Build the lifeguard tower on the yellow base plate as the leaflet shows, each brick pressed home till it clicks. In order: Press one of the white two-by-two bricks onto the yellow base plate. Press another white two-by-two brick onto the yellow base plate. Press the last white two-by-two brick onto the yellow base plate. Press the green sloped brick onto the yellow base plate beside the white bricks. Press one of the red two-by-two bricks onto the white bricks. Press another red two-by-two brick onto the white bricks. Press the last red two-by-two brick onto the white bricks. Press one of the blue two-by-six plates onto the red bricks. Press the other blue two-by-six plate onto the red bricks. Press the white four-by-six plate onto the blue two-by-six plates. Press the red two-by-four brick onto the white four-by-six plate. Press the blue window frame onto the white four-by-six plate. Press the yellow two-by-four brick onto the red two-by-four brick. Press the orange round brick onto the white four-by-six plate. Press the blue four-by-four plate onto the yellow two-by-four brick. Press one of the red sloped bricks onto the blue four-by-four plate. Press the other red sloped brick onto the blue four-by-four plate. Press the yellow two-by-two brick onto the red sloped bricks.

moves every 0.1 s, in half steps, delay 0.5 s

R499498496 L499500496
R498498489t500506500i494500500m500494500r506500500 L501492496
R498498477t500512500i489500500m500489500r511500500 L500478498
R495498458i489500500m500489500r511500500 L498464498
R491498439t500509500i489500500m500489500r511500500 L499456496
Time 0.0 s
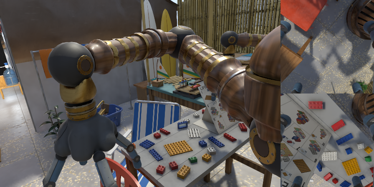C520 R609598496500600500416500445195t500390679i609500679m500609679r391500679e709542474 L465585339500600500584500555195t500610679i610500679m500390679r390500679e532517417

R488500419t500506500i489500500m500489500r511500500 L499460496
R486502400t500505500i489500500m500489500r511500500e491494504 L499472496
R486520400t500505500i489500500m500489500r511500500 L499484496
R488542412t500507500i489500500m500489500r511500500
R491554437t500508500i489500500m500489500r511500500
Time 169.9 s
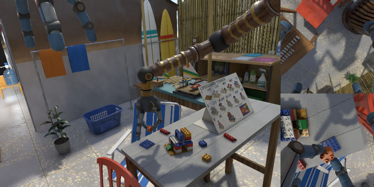C520 R504627474499600501422499563026t500477678i616500677m500523678r384500677e605531499 L448503349500600500578500562195t500610679i610500679m500390679r390500679e509440432

R540534491500528498500
R517532495500516498500
R505524497500508500500
R502516498i499500500m499489495
R502510498
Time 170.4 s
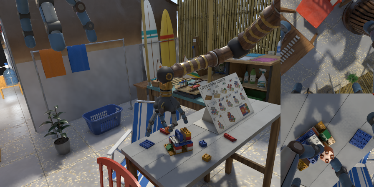C520 R527631470499600500465500594026t500477678i616500677m500523678r384500677e628542496 L448503349500600500578500562195t500610679i610500679m500390679r390500679e509440432

R502506498
hold
hold
hold
hold
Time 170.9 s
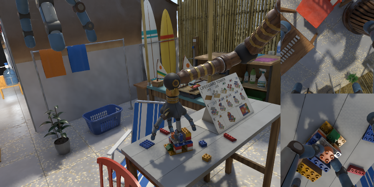C520 R531638470500600500476500597026t500477678i615500677m500523678r384500677e630546493 L448503349500600500578500562195t500610679i610500679m500390679r390500679e509441432

hold
R498500498
hold
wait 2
R503500496498498498500t500515492i504500499m501480489r497500498
R503502496t500522487m501469481
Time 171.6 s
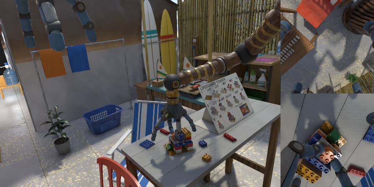C520 R531638470500600500476500597026t500477678i615500677m499523678r384500677e630546493 L448503349500600500578500562195t500610679i610500679m500390679r390500679e509440432

R502504498t500523486i502500500m501468480r498500499
R502504498i498500501m500468480r501500500
R502504498r502500501
hold
R502500498
R502500498
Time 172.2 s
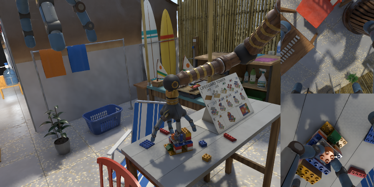C520 R531639469501600499475501597025t500479678i619500676m500523678r382500676e629546493 L448503349500600500578500562195t500610679i610500679m500390679r390500679e509440432

R500506498
R500510498
R502514498
R502518498
R500516498
Re492500501
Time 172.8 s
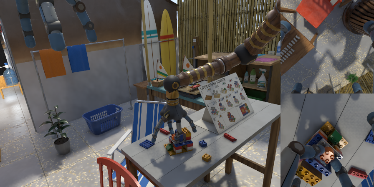C520 R531640469501600499475501597025t500479678i616500677m500523678r384500677e630547492 L448503349500600500578500562195t500610679i610500679m500390679r390500679e509440432

Rt500521488i499500500m501468480
hold
R502512498
R502504498
R500498498t500516491m500475486
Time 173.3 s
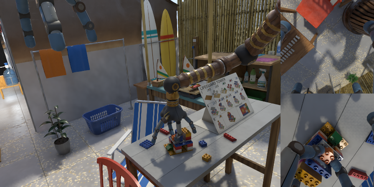C520 R531641469501600499475501597024t500479677i616500677m499523678r384500677e629547492 L448503349500600500578500562195t500610679i610500679m500390679r390500679e509441432

R500498498t500506497m500491496
R501496496t500500499m500501500
Rt500499500
R500496498t500499499m500501499
R500490498t500498499m500501499
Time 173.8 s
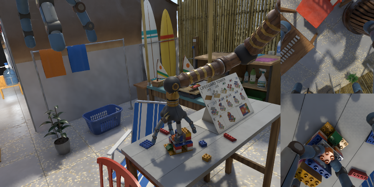C520 R531641469501600499475501597025t500479678i615500677m500523678r384500677e629547492 L448503349500600500578500562195t500610679i610500679m500390679r390500679e509441432

R500484498t500497499m500502499
R502476498502498500500
R502468498502496500500t500497501i513500494m500503501r488500494
R502460498500484500500t500498501i517500491r483500491
R500456498500474500500t500498501i517500490r483500490e491466525
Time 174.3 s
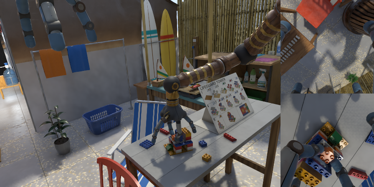C520 R531641469501600499475501597030t500476678i615500677m499525678r384500677e629546493 L448503349500600500578500562195t500610679i610500679m500390679r390500679e509440432

R500464498500478500500t500498501i516500489m500502501r484500489e492468523
R500476498500486500500i515500489r486500490
R501488496
Ri507500495r494500495
R500498498r498500498
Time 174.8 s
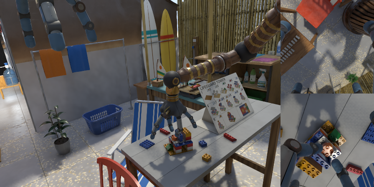C520 R531632469500600500467500594036t500472678i628500671m499528678r372500671e630541496 L448503349500600500578500562195t500610679i610500679m500390679r390500679e509440432

hold
Rt500499501r496500497
Rt500488504i496500503m501512503r501500500
Rt500467507i485500511m501537507r513500509
Rt500439504i478500514m500562504r526500516
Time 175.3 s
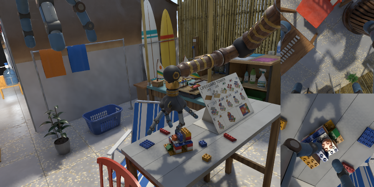C520 R531628469500600500458500591039t500471679i645500658m499530679r356500659e629539498 L448503349500600500578500562195t500610679i610500679m500390679r390500679e509440432

Rt500435498i474500514m500566498r530500517
Rt500453493m500549493r523500511
Rt500478494i488500504
Rt500491497
Rt500496499
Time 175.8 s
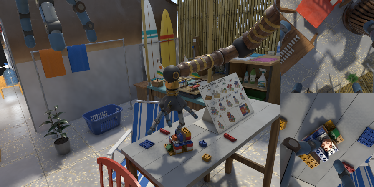C520 R531628469500600500459500591080t500450685i634500668m500550684r363500664e629539498 L448503349500600500578500562195t500610679i610500679m500390679r390500679e509440432

hold
R496500501t500513499i494500500m500495499r506500500
R487500504500498500500t500513500i489500500m500489500r512500500
R476498508500496500500t500511500i488500500m500488500r512500500
R463498514500494500500t500506500i489500500m500488500r512500500
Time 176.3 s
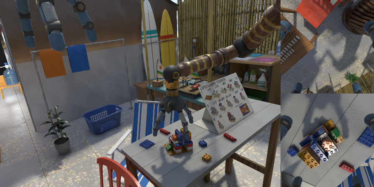C520 R531628469500600500459500591195t500391679i610500679m500609679r390500678e629539498 L448503349500600500578500562195t500610679i610500679m500390679r390500679e509440432

R447498521500492500500t500505500i489500500m500489500r512500500
R432498526500488500500t500505500i489500500m500489500r512500500e433482502
R421500530500484502500t500505500i489500500m500489500r512500500e423478500
R417504534502482502500t500507500i488500500m500489500r512500500e418480495
R419518532502480502500t500508500i488500500m500489500r512500500e417488487
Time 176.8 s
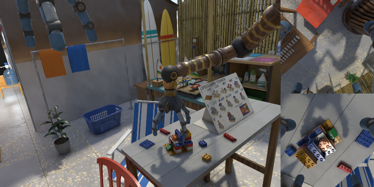C520 R527628471500600500457500590176t500403679i598500679m500598679r402500679e624538498 L448503349500600500578500562195t500610679i610500679m500390679r390500679e509441432

R426536529502480502500t500508500i488500500m500488500r512500500e421498475
R441550524502484502500t500508500i488500500m500488500r512500500e432506469
R463560516502486502500t500509500i488500500m500488500r512500500e449514468
R480558509502488502500t500509500i488500500m500488500r512500500e466518473
R493548503502492502500t500509500i488500500m500488500r512500500e480518478
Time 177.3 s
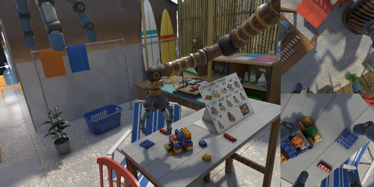C520 R506629479501600500444501583150t500412679i582500679m500581679r420500679e603534497 L448503349500600500578500562195t500610679i610500679m500390679r390500679e509441432

R500534500502496502500t500510500i488500500m500488500r512500500e489514484
R502524500502498502500t500511500i488500500m500488500r512500500
R504518501t500512500i488500500m500488500r512500500
R502512498t500512500i489500500m500489500r505500500
R500508498t500513500i495500500m500494500r505500500
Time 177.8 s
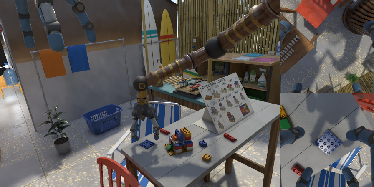C520 R494644484501600499433501575119t500425679i564500679m500564679r437500679e590537489 L448503349500600500578500562195t500610679i610500679m500390679r390500679e509441432

R502504498t500513500i496500500m500496500r503500500
R502502498t500503499i496500499m500496499r504500499
Rt500508497i484500495m500485495r516500495
Rt500504500i499500500m500499500r501500500
Rt500509499i493500498m500492498r507500498
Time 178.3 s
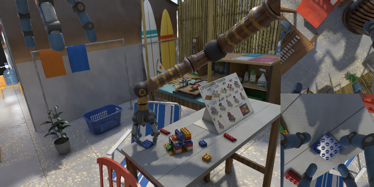C520 R493650484501600500432500573085t500443679i547500679m500547679r452500679e590539487 L448503349500600500578500562195t500610679i610500679m500390679r390500679e509440432

Rt500498501i508500502m500507502r493500502
Rt500500501r495500502
R502500498t500498501i506500502
R502512498
R502522498r499500500
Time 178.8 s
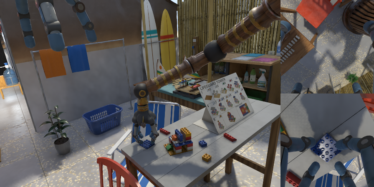C520 R493651484500600500432500574064t500455678i538500677m500538677r461500677e590539487 L448503349500600500578500562195t500610679i610500679m500390679r390500679e509440432

R502522498
R504518499
R502512498
R502506498
hold
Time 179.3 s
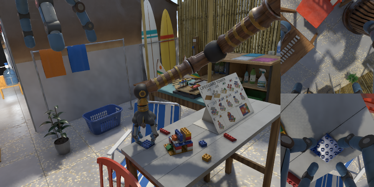C520 R493653484501600500432500574069t500455679i544500679m500544678r456500679e589540486 L448503349500600500578500562195t500610679i610500679m500390679r390500679e509440432

R502500498
Rt500503500i497500500m500498501r503500500
Rt500505500i495500500m500496501r505500500
Rt500505500i494500500m500496500
Rt500505500i494500500m500494500r505500500
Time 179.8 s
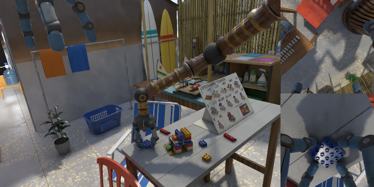C520 R494657484500600500432500574069t500455679i545500679m500544678r456500679e588542484 L448503349500600500578500562195t500610679i610500679m500390679r390500679e509440432

Rt500505500i494500500m500494500r505500500
Rt500505500i494500500r505500500
Rt500501499i498500499m500498499r502500499
Rt500503498i494500497m500494497r506500497
Rt500505497i492500496m500492496r508500496
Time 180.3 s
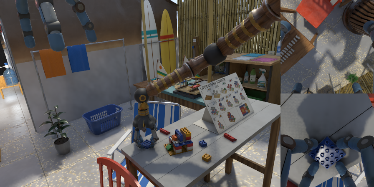C520 R493657484500600500432500574061t500460679i540500679m500541679r460500679e588542484 L448503349500600500578500562195t500610679i610500679m500390679r390500679e509440432

Rr506500498
Rt500503499
Rt500502499i494500498m500495498r506500498
Ri493500498m500494498r507500498
R504498499t500503499i492500497m500492497r508500497
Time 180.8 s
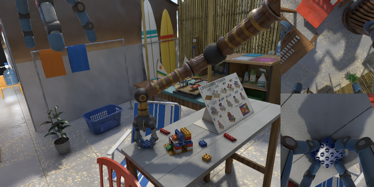C520 R493657484500600500432500574051t500465678i535500678m500536678r464500678e588542484 L448503349500600500578500562195t500610679i610500679m500390679r390500679e509440432

R504486499t500503499i491500497r509500497
R504468499500496500500m500492497e501484514
R506440499500484500500t500501500i495501498m500496499r505501498e509470528
R513418494500472500500t500500501i496501498m500497499r504501498e519460538
R532402490500458500500e538452548
R555400486498446500500e555448555
R583420479498440498500e572454552
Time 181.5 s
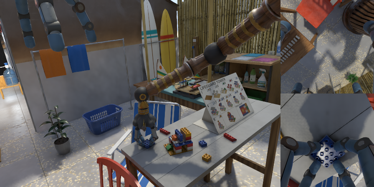C520 R494653484500600500431500573045t500468676i533499678m500533677r466499678e589540486 L448503349500600500578500562195t500610679i610500679m500390679r390500679e509441432

R605446472498436498500t500501499i494501498m500495498r506500498e581460545
R615472470498436498500t500502499i493501497m500494498r507500497e587466538
R620490469498438498500i492501497m500493497r508500497e584470530
R613500470499446496500t500503499e575474522
R598502473499456496500e564478516
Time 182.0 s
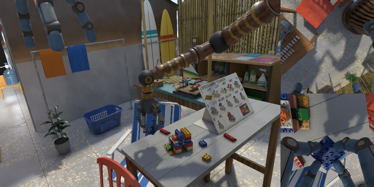C520 R505630481499600501408499538045t500468677i533499678m500533677r465500678e604528500 L448503349500600500578500562195t500610679i610500679m500390679r390500679e509440432

R575504479498470498500e547484511
R552504485498482498500
R528510491498490498500
R511512494
R505510497
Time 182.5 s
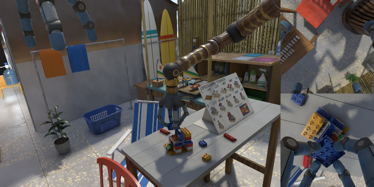C520 R536626474499600501401499486045t500468677i533500678m500533677r465500678e627519508 L448503349500600500578500562195t500610679i610500679m500390679r390500679e509440432

R500506498498500498500
R500504498
hold
hold
R500498498502500500500
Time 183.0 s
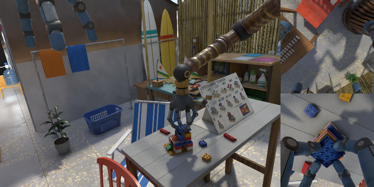C520 R543629472500600500403500477045t500468677i533500678m500533677r465500678e632519509 L448503349500600500578500562195t500610679i610500679m500390679r390500679e509441432

hold
hold
R499502496
R499504496
R498506498
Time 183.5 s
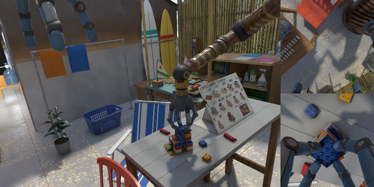C520 R543630472500600500403500477045t500468677i533500678m500533677r465500678e632519509 L448503349500600500578500562195t500610679i610500679m500390679r390500679e509441432

R500508498
R500510498
R500510498500498500500
R500516498
R500520498
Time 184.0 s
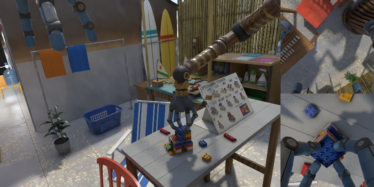C520 R543631472500600500403500477045t500468677i533500678m500533677r465500678e631520509 L448503349500600500578500562195t500610679i610500679m500390679r390500679e509441432

R500526498
R500530498
hold
R502524498
hold
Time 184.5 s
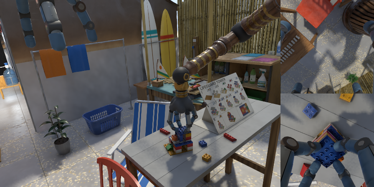C520 R543632472500600500403500476045t500468677i533500677m500533677r465499677e631520508 L448503349500600500578500562195t500610679i610500679m500390679r390500679e509441432

hold
R502510498
R502500498
R500496498t500500499i496501499m500497499r505501499
R500494498t500495501i503500500m500503500r498501500
R501488496500500500500t500491502i508500501m500508501r494501501
R501482496t500491502i509500501m500509501r493500501
R501474496i508500501e497484506
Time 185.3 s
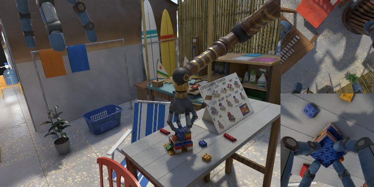C520 R543632472501600500403500476045t500468677i533499677m500533677r465499677e631521508 L448503349500600500578500562195t500610679i610500679m500390679r390500679e509441432

R502468498i503500501m500503501e501480508
R502470498e501482506
R500478498500500500500e501488504
R500486498e500494502
R500496498e498500502
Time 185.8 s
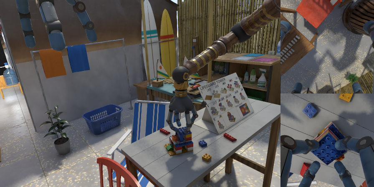C520 R542630472501600500403500476061t500459678i540500678m500540678r460500678e631519509 L448503349500600500578500562195t500610679i610500679m500390679r390500679e509440432

Re496502499
hold
Rr499500501
Rt500490504i514500504m500510503r486500504
Rt500471507i547500505m500531506r452500505
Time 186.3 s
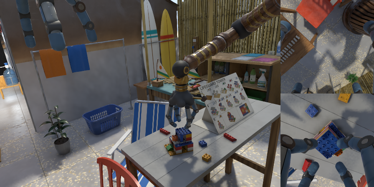C520 R543624472500600500403500476064t500458679i542500679m500542679r459500679e632516510 L448503349500600500578500562195t500610679i610500679m500390679r390500679e509441432

Rt500449504i579500494m500552503r421500494
Rt500444497i586500477m500553498r414500478
Rt500462494i561500474m500541494r439500474
Rt500479495
Rt500491497i513500490m500510497r487500490
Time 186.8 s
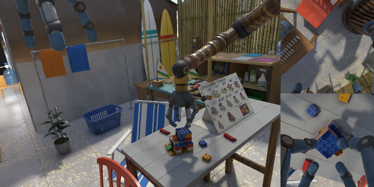C520 R543624472500600500403500476073t500453681i548500681m500546680r452500681e632516510 L448503349500600500578500562195t500610679i610500679m500390679r390500679e509440432

hold
hold
R494498511500506500500t500513500m500495500
R485498526500514500500t500515501m500489500
R477498547500526500500t500513500m500488500
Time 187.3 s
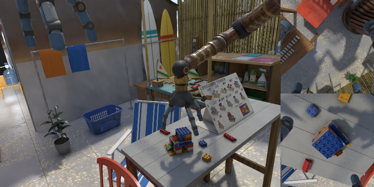C520 R543624472500600500403500476195t500391680i642500661m500607680r358500661e632516510 L448503349500600500578500562195t500610679i610500679m500390679r390500679e509440432

R468498563502536500500t500507500m500489500e490506498
R461498578502548500500t500505500m500489500e484508497
R458500584500558502500t500504500m500489500e481518492
R459508582500562502500t500505500m500489500e477524490
R461518578502562500500t500507500m500489500
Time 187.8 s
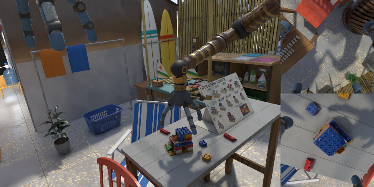C520 R540624476501600500401500483180t500401679i646500658m500601679r354500658e632517509 L448503349500600500578500562195t500610679i610500679m500390679r390500679e509440432

R465536571504562501500t500508500m500489500
R468556561504560501500t500508500m500489500
R478572543502554500500t500508500m500489500e463546471
R487576524504546503500t500508500m500488500e469544472
R494562511504532503500t500508500m500488500e478536476
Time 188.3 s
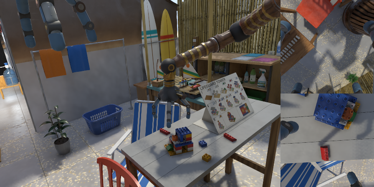C520 R529625499500600499406501534156t500409679i646500658m500585679r354500658e626522507 L448503349500600500578500562195t500610679i610500679m500390679r390500679e509441432

R500542502504518503500t500508500m500488500
R502526498504510501500t500508500m500488500
R501518496502504500500t500510500m500488500
R499512496t500511500m500488500
R500508498t500512500m500494500
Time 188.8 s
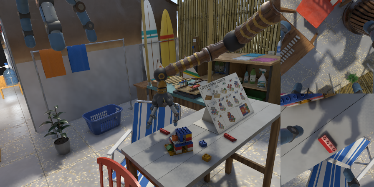C520 R522643512501600499435501576127t500422679i646500658m500568679r354500658e618533500 L448503349500600500578500562195t500610679i610500679m500390679r390500679e509440432

Rt500512500m500495500
Rt500513500
Rt500503499m500494499
Rt500509497i495500504m500484495r503500502
R500500498t500504500i501500500m500500499r500500499
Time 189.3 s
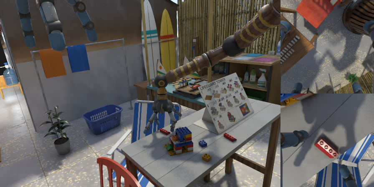C520 R522649512500600500441500580095t500437679i646500658m500551679r354500658e617536498 L448503349500600500578500562195t500610679i610500679m500390679r390500679e509440432

R500512498t500508499i498500502m500494498r501500501
R500524498t500500501i503500498m500508502r497500498
R502524498
R502518498t500500501m500502502
R503510496t500507501m500493501
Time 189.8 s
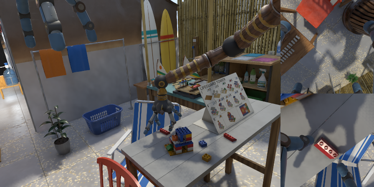C520 R522649512500600500440500580070t500451678i644500659m500540677r356500659e617537498 L448503349500600500578500562195t500610679i610500679m500390679r390500679e509440432

R501506496t500511501m500489501
R500502498t500512500m500488500
Rt500507500m500495500
Rt500509495i499500500m500487494r501500501
Rt500518490i496500504m500473486r505500504
